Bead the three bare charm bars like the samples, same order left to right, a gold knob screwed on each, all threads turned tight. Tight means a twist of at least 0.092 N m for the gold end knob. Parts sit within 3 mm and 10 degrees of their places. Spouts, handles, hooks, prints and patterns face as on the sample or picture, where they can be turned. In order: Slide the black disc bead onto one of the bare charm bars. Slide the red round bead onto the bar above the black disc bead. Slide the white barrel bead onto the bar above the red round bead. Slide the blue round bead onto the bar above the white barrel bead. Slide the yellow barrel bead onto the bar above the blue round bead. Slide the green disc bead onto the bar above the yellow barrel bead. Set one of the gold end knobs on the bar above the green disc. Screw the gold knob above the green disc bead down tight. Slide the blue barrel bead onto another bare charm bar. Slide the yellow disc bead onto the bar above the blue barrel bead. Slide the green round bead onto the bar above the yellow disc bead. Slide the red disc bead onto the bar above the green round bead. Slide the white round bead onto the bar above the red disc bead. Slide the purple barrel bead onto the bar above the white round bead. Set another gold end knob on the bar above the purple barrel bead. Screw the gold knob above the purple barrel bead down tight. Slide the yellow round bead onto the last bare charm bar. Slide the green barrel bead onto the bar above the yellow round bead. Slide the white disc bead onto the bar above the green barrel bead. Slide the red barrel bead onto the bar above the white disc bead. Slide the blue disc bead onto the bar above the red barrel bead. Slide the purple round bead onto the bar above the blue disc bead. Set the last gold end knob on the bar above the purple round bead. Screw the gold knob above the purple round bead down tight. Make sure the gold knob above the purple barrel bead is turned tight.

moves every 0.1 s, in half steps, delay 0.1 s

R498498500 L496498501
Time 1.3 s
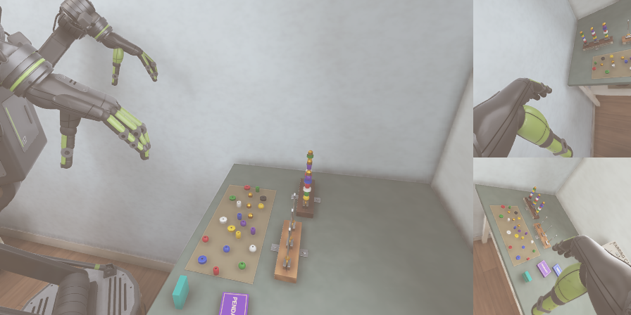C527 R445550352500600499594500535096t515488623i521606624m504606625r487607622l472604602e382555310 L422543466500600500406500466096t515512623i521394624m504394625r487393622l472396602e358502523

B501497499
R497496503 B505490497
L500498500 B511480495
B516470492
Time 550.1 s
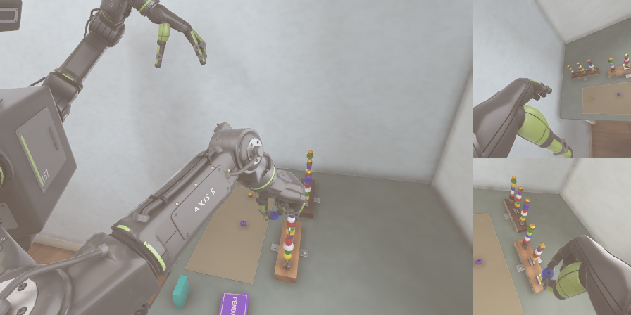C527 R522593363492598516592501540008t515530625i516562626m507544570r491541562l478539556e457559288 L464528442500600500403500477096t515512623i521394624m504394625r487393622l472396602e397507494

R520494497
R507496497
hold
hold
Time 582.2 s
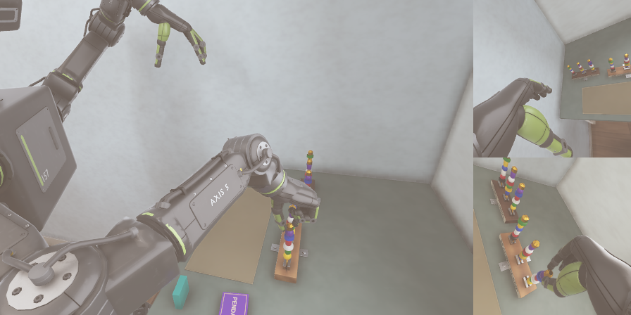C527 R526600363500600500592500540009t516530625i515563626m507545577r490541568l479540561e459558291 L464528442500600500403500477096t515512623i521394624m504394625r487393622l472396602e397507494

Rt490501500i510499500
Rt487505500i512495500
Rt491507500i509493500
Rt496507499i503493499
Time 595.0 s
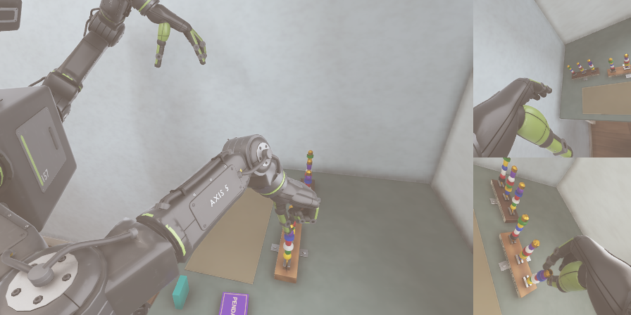C527 R526601363500600500592500540000t506536625i523556626m507545577r490541568l479540561e459559291 L464528441500600500403500477096t515512623i521394624m504394625r487393622l472396602e397507494

Rt509502499i495499499
Rt508503499i495498499
Rt507504499i496497499
Rt506505499
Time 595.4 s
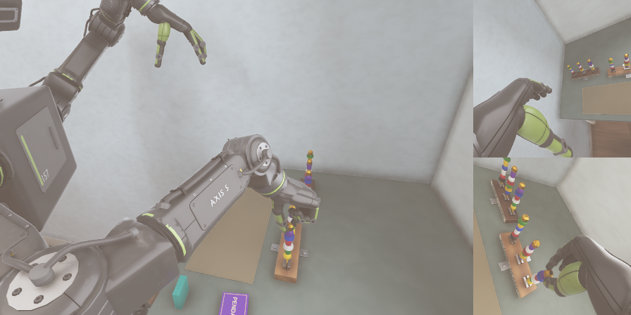C527 R526601363500600500592500540005t513533625i517559626m507545577r490541568l479540561e459559291 L464528442500600500403500477096t515512623i521394624m504394625r487393622l472396602e397507494

Rt503498500i499502500
Rt502496500i499505500
Rt499496500i500505500
Rt494498500i505502500
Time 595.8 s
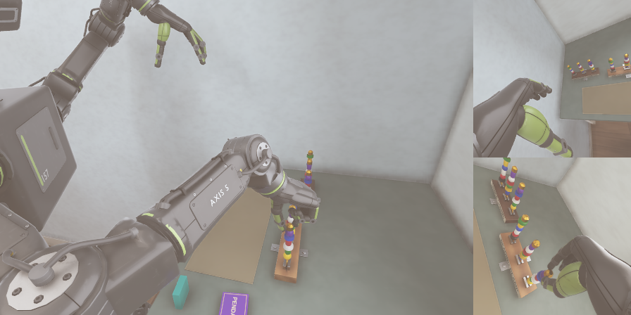C527 R526601363500600500592500540010t516529625i515564626m507545577r490541568l479540561e459559291 L464528442500600500403500477096t515512623i521394624m504394625r487393622l472396602e397507494

Rt489502500i511498500
Rt487506500i512494500
Rt491507500i508493500
Rt498507499i502494499
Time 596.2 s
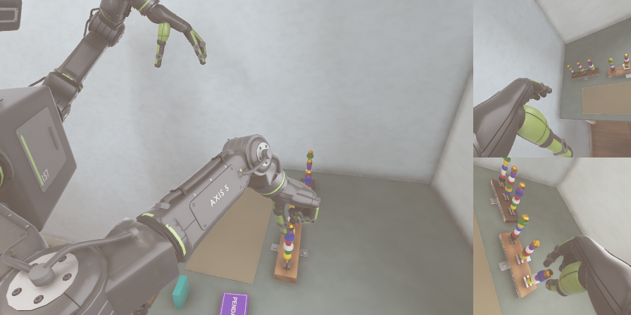C527 R526601363500600500592500540004t502533625i528559626m507545577r490541568l479540561e459559291 L464528441500600500403500477096t515512623i521394624m504394625r487393622l472396602e397507494

Rt503507499i497494499
Rt506506500i496494499
Rt506503500i497497499
Ri497498499
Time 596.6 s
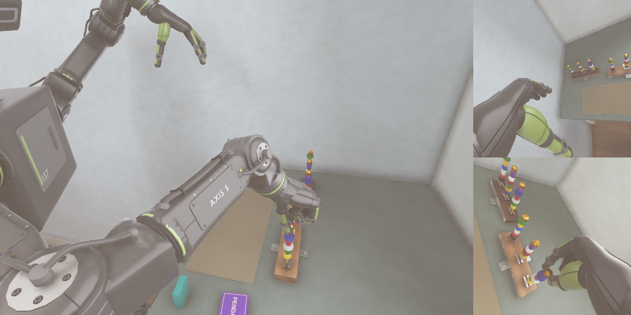C527 R526601363500600500592500540000t504538625i526554626m507545577r490541568l479540561e459559291 L464528441500600500403500477096t515512623i521394624m504394625r487393622l472396602e397507494

Rt505502499i497499499
Rt506501499i496499499
Rt508501499i496499499
Rt508502499i495499499
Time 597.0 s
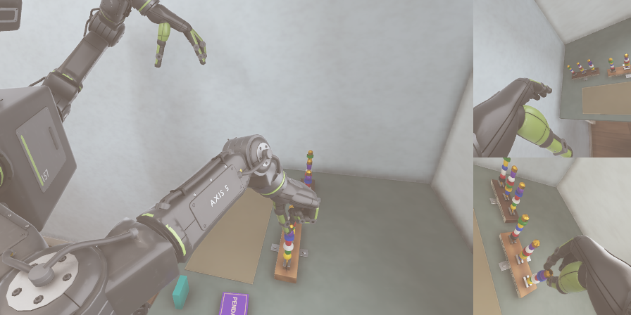C527 R526601363500600500592500540001t507535625i522557626m507545577r490541568l479540561e459559291 L464528442500600500403500477096t515512623i521394624m504394625r487393622l472396602e397507494

Rt509503499i496498499
Rt508504499i496497499
hold
Rt503499500i498501500
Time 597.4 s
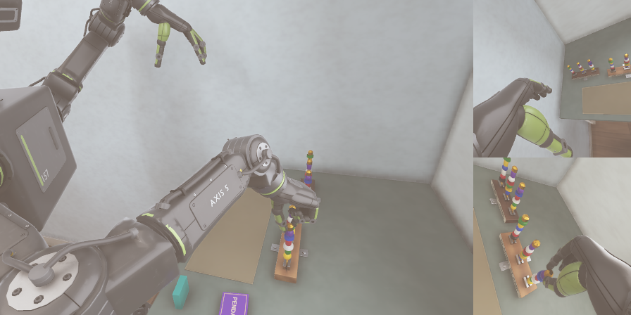C527 R526601363500600500592500540005t515533625i516560626m507545577r490541568l479540561e459559291 L464528442500600500403500477096t515512623i521394624m504394625r487393622l472396602e397507494

Rt502496500i499504500
Rt501496500i499505500
Rt496497500i503503500
Rt491500500i509500500
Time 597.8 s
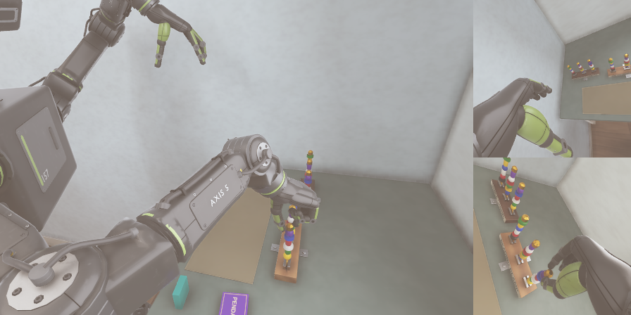C527 R526601363500600500592500540011t515529625i516564626m507545577r490541568l479540561e459559291 L464528441500600500403500477096t515512623i521394624m504394625r487393622l472396602e397507494

Rt487504500i512496500
Rt489507500i510494500
Rt495507500i504493500
Rt502507499i499493499
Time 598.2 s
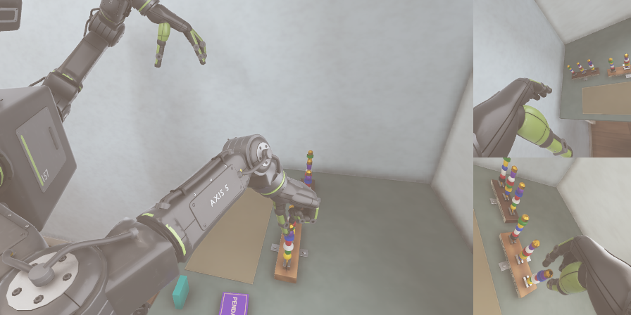C527 R526601363500600500592500540003t502534625i529559626m507545577r490541568l479540561e459559291 L464528441500600500403500477096t515512623i521394624m504394625r487393622l472396602e397507494

Rt505507499i496493498
Rt505504500i496496499
Rt505503500
Rt505502500i497499500
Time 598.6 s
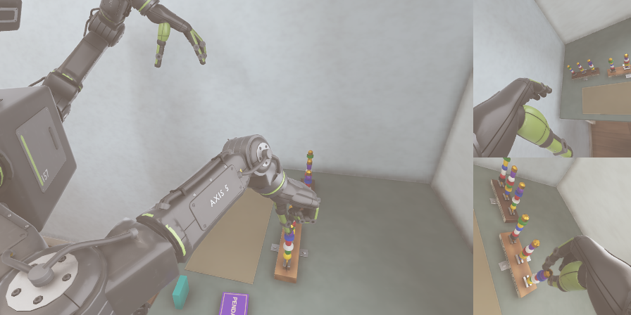C527 R526601363500600500592500540000t504537625i525555626m507545577r490541568l479540561e459559291 L464528441500600500403500477096t515512623i521394624m504394625r487393622l472396602e397507494

Rt506502499i497499499
Rt507502499i496499499
Rt508502499i495499498
Rt508502499i495498499
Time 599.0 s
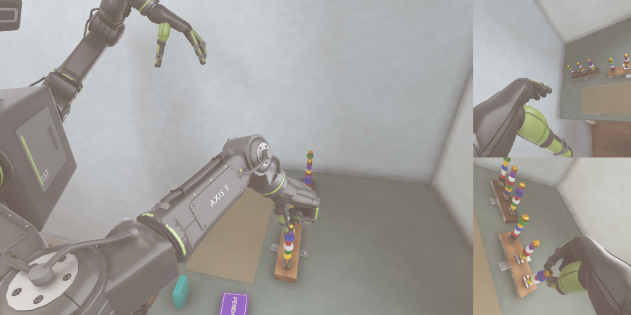C527 R526601363500600500592500540002t508534625i521558626m507545577r490541568l479540561e459559291 L464528441500600500403500477096t515512623i521394624m504394625r487393622l472396602e397507494

Rt509503499i496497499
Ri497496499
Rt505500500i498500500
Rt503498500i499503500
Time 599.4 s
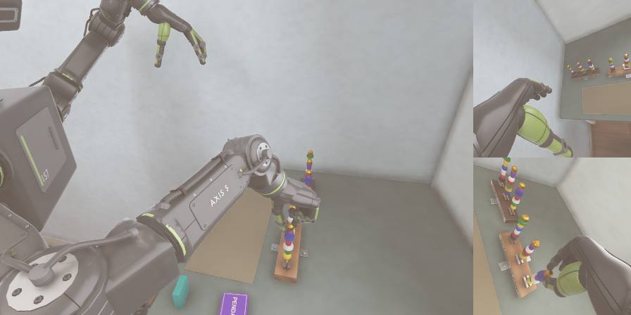C527 R526601363500600500592500540005t515533625i516560626m507545577r490541568l479540561e459559291 L464528441500600500403500477096t515512623i521394624m504394625r487393622l472396602e397507494

Rt501496500i499505500
Rt498497500i501504500
Rt493499500i507501500
Rt488503500i511497500
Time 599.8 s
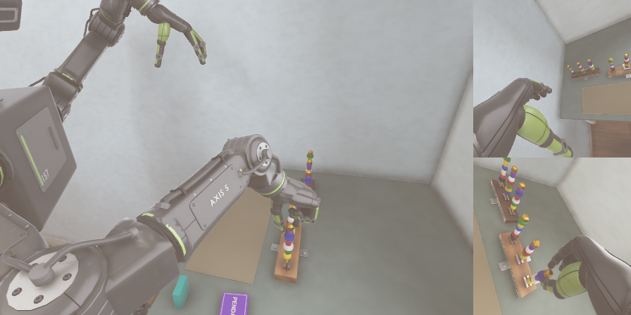C527 R526601363500600500592500540011t513529625i518564626m507545577r490541568l479540561e459559291 L464528441500600500403500477096t515512623i521394624m504394625r487393622l472396602e397507494

Rt488506500i512494500
Rt493507500i507494500
Rt499507500i501494499
Rt504507499i496493498
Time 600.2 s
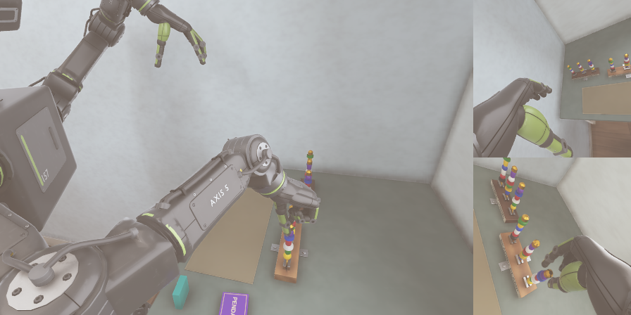C527 R526601363500600500592500540000t502536625i529557626m507545577r490541568l479540561e459559291 L464528442500600500403500477096t515512623i521394624m504394625r487393622l472396602e397507494

Rt505506499i495494498
Rt505503500i497497500
R498498501t505502500i498498500
Rt506502499i497499499
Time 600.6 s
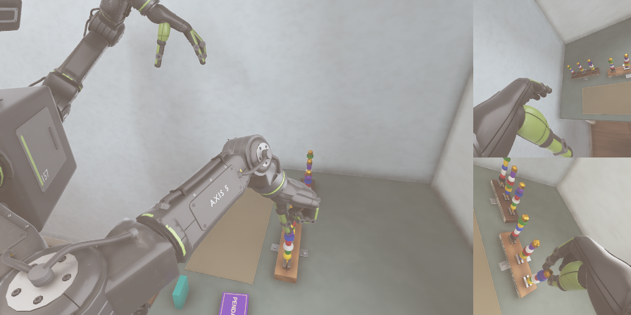C527 R526601363500600500592500540000t504537625i525555626m507545577r490541568l479540561e459559291 L464528441500600500403500477096t515512623i521394624m504394625r487393622l472396602e397507494

Rt507502499i496499499
Rt508502499i496499499
Rt509502499i496499499
Rt509503499i496498499
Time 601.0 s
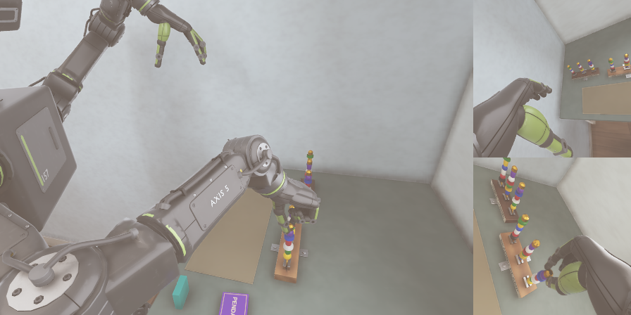C527 R526601363500600500592500540003t509534625i520558626m507545577r490541568l479540561e459559291 L464528442500600500403500477096t515512623i521394624m504394625r487393622l472396602e397507494

Rt508504499i496497499
hold
Rt503499500i498502500
Rt502496500i499504500
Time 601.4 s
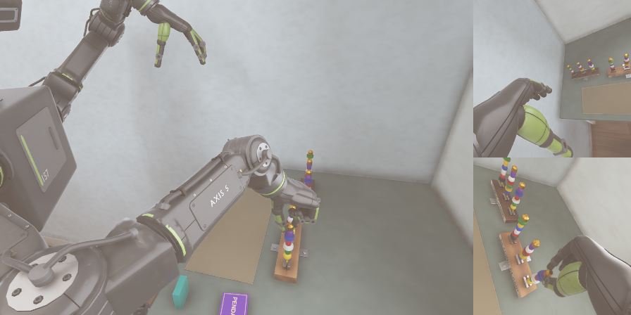C527 R526601363500600500592500540005t515532625i516560626m507545577r490541568l479540561e459559291 L464528442500600500403500477096t515512623i521394624m504394625r487393622l472396602e397507494

Rt501496500i500504500
Rt495497500i504503500
Rt489501500i509499500
Rt487505500i512495500
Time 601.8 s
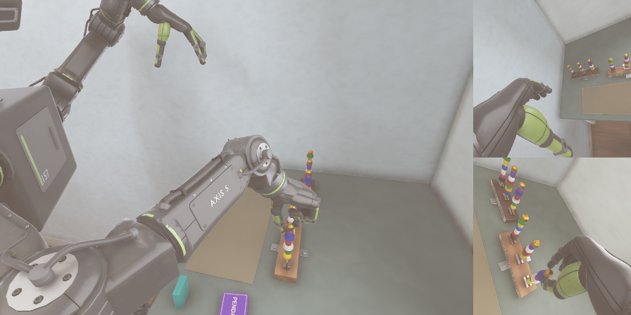C527 R526601363500600500592500540011t511529625i520564626m507545577r490541568l479540561e459559291 L464528441500600500403500477096t515512623i521394624m504394625r487393622l472396602e397507494

Rt491507500i509493500
Rt497507499i503494499
Rt502507500i498494499
Rt505506500i496494499
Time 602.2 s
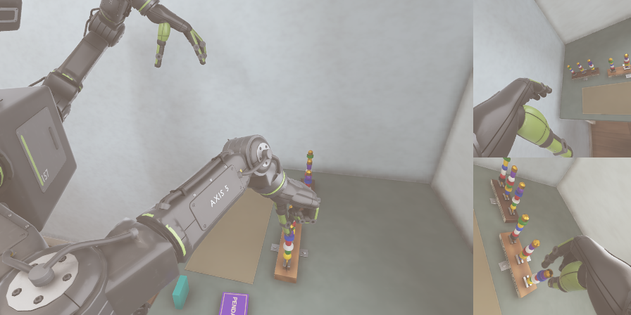C527 R526601363500600500592500540000t503537625i527556626m507545577r490541568l479540561e459559291 L464528441500600500403500477096t515512623i521394624m504394625r487393622l472396602e397507494

Rt505504500
Rt505503499i497498499
Rt505502499
Rt506501499i496499499
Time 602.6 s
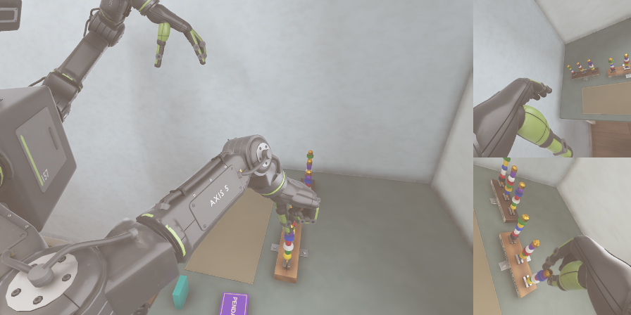C527 R526601363500600500592500540000t505537625i524555626m507545577r490541568l479540561e459559291 L464528441500600500403500477096t515512623i521394624m504394625r487393622l472396602e397507494

Rt507501499i496499499
Rt508502500i495499499
Rt508503500i495498499
Rt508504499i495497499
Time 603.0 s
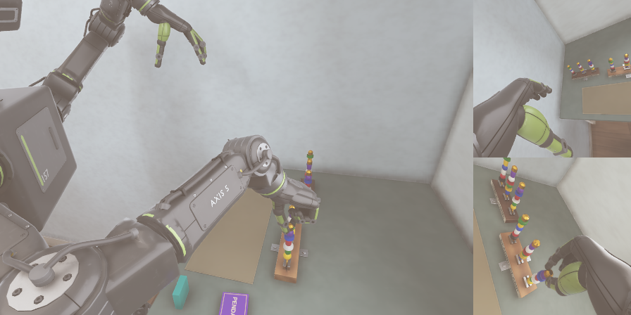C527 R526601363500600500592500540004t510534625i519559626m507545577r490541568l479540561e459559291 L464528441500600500403500477096t515512623i521394624m504394625r487393622l472396602e397507494

Rt507504499
Rt505500500i499501500
Rt503497500i500503500
Rt502496500i500504500
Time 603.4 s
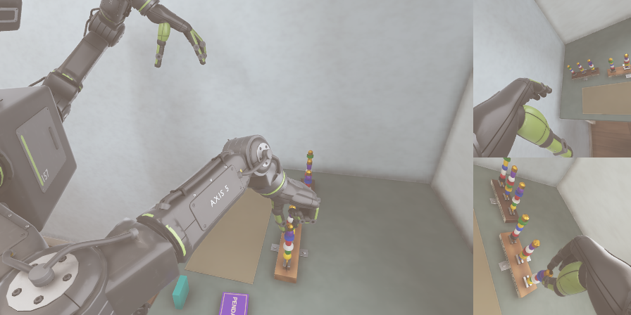C527 R526601363500600500592500540007t516532625i516561626m507545577r490541568l479540561e459559291 L464528441500600500403500477096t515512623i521394624m504394625r487393622l472396602e397507494

Rt498497499i502503499
Rt492499500i507501500
Rt487503500i511497500
Rt488506500i511494500
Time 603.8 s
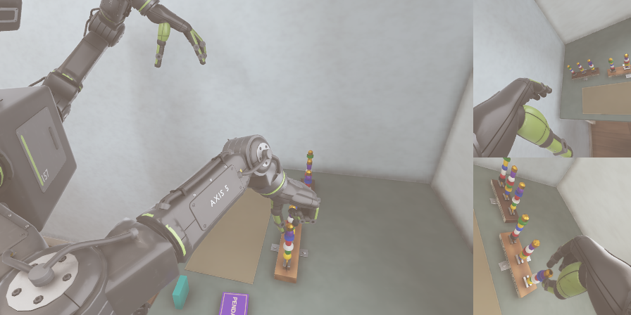C527 R526601363500600500592500540010t508529625i523563626m507545577r490541568l479540561e459559291 L464528442500600500403500477096t515512623i521394624m504394625r487393622l472396602e397507494

Rt494507499i506493499
Rt500507499i500494499
Rt504507499i496494499
Rt505506500i496495499
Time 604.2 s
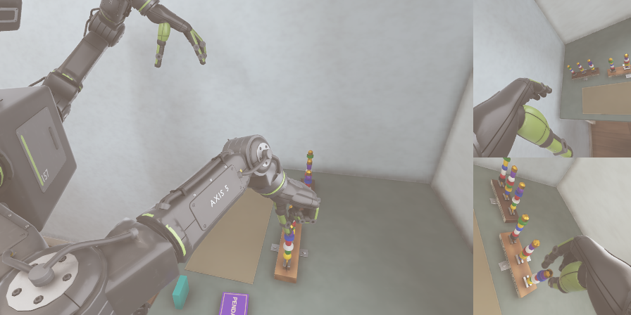C527 R526601363500600500592500540000t503537624i527555625m507545577r490541568l479540561e459559291 L464528441500600500403500477096t515512623i521394624m504394625r487393622l472396602e397507494

Rt505503501i497497500
Rt505502500i497498500
Rt506502499i497499499
Rt507501499i496499499
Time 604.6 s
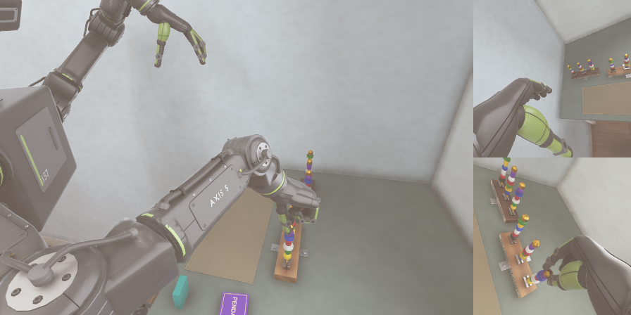C527 R526601363500600500592500540000t505537625i524556626m507545577r490541568l479540561e459559291 L464528442500600500403500477096t515512623i521394624m504394625r487393622l472396602e397507494

Rt508502499i496499498
Rt508502499i495498499
Rt508503499i495498499
Rt508504499
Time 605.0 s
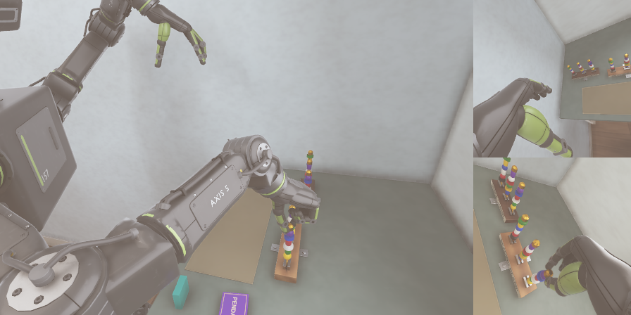C527 R526601363500600500592500540004t511533625i518559626m507545577r490541568l479540561e459559291 L464528441500600500403500477096t515512623i521394624m504394625r487393622l472396602e397507494

hold
Rt503498500i499502500
Rt502496500i499505500
Rt500496500i501504500
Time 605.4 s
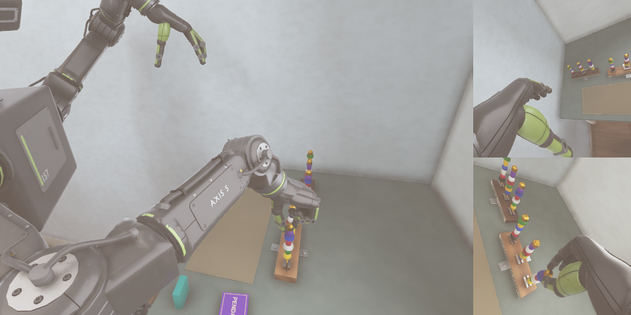C527 R526601363500600500592500540007t516531625i515562626m507545577r490541568l479540561e459559291 L464528441500600500403500477096t515512623i521394624m504394625r487393622l472396602e397507494

Rt494498500i505502500
R498498501t489502500i510498500
Rt487506500i512495500
Rt491507500i508494500
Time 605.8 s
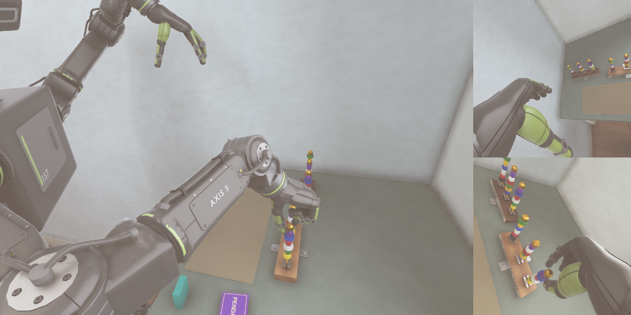C527 R526601363500600500592500540008t506531625i525562626m507545577r490541568l479540561e459559291 L464528441500600500403500477096t515512623i521394624m504394625r487393622l472396602e397507494

Rt498507499i502494499
Rt503507499i497493499
Rt506506500i496494499
Rt505503500
